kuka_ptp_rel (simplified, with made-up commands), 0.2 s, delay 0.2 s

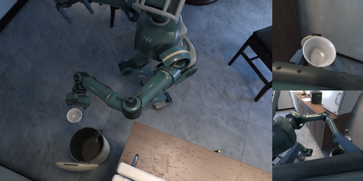R joints 89 36 -38 88 -43 91 -46, 386 -92 1061, -28 87 -41, 89 39 23, 110. L joints 98 28 -103 90 47 -104 -68, 594 242 766, 49 65 -58, 80 -60 1, 65. Torso joints 122. Camera 425 610 1707, -17 -37 -91, -92 40 0

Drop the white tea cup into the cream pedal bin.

R: PTP_REL {A1 0.04, A2 -0.03, A3 -0.01, A4 -0.06, A5 0.00, A6 0.02, A7 0.01}
L: PTP_REL {A1 -4.33, A2 -7.99, A3 -2.35, A4 -13.86, A5 0.09, A6 4.03, A7 0.96}
L: GRIP(55.4)
